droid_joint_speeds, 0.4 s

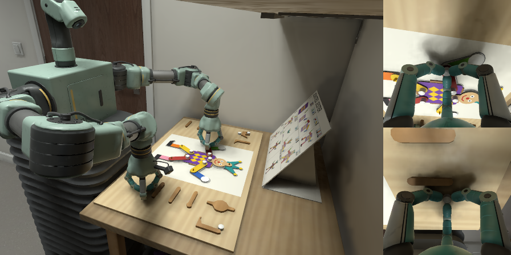R joints 99 26 -110 129 -118 86 16, 356 -83 14, 0 1 -100, -49 -87 0, 20, tips 0 -18 133, 16 9 133, -16 9 133. L joints 83 53 -86 110 120 -109 -50, 461 274 21, 0 -1 -100, 78 62 0, 10, tips 0 12 131, 12 -7 132, -11 -7 132. Torso joints 318. Base. Camera 703 -594 547, -31 84 -44, 93 37 4

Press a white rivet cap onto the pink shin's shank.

[0.00, 0.00, 0.00, -0.02, 0.01, 0.00, -0.02, 0.86, 0.000, 0.000, 0.000, 0.000, 0.000, 0.000, 0.000, 0.000, 0.000, -0.05, -0.01, 0.00, -0.03, -0.05, 0.03, -0.03, 1.00, 0.000, 0.000, 0.000, 0.001, -0.001, 0.004, -0.003, 0.000, 0.005, -0.001, 0.000, 0.000, 0.000]
